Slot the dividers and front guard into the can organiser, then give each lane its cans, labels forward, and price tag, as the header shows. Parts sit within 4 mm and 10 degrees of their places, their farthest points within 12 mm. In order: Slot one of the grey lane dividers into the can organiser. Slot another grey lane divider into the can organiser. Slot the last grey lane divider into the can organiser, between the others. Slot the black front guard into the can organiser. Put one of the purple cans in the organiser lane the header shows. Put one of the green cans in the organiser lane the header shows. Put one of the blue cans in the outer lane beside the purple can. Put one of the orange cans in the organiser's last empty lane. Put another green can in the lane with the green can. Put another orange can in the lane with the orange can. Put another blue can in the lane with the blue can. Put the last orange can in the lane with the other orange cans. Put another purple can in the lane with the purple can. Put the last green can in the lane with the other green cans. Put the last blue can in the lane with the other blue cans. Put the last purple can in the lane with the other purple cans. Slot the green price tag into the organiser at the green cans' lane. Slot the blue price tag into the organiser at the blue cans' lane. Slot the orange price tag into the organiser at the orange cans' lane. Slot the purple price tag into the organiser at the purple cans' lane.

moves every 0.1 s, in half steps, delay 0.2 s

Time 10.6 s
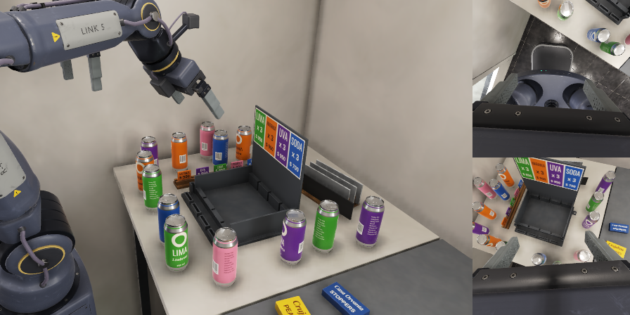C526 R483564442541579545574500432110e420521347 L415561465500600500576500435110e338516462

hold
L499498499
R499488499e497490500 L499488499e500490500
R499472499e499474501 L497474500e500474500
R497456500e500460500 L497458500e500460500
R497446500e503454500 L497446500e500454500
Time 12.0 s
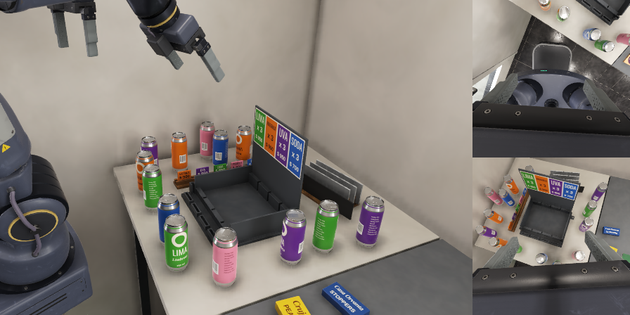C526 R483544442541579545574500432110e420503347 L415541465500600500576500435110e339498462

hold
hold
R499498499
hold
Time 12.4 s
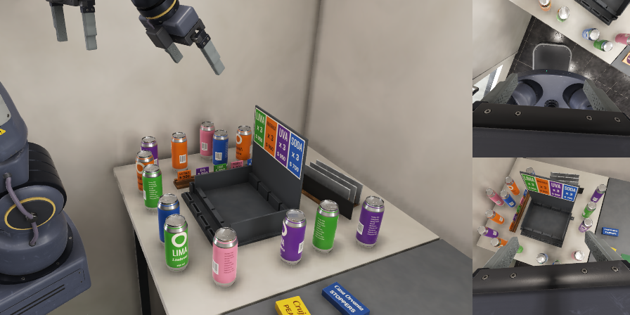C526 R483542442541579545574500432110e420499347 L415539465500600500576500435110e338494462

B500500497
B501501491
B503502482
B504503473
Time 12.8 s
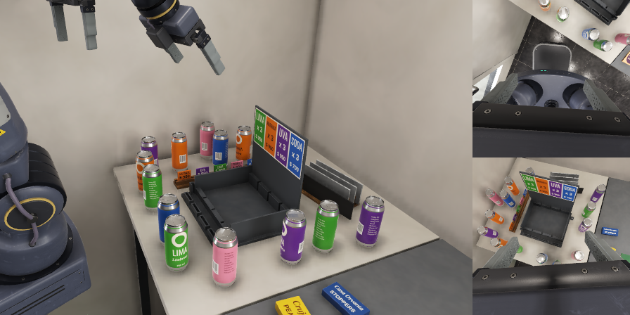C526 R483542441542579545573500432110e420499347 L415539465500600500576500435110e338494462

B505504465
B506505456
B508506449
B509507441
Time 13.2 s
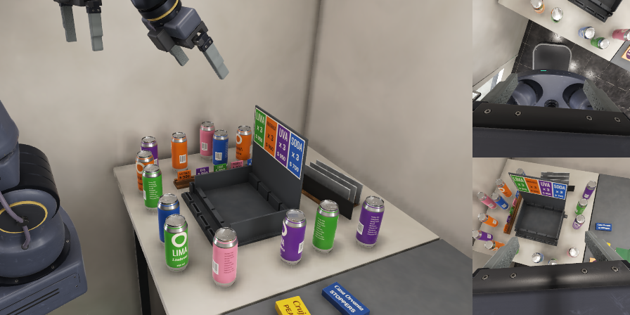C526 R486542434545579542568500426110e416499346 L420539463500600500570500429110e343494466

B509507436
B510508428
B511508425
B512509421
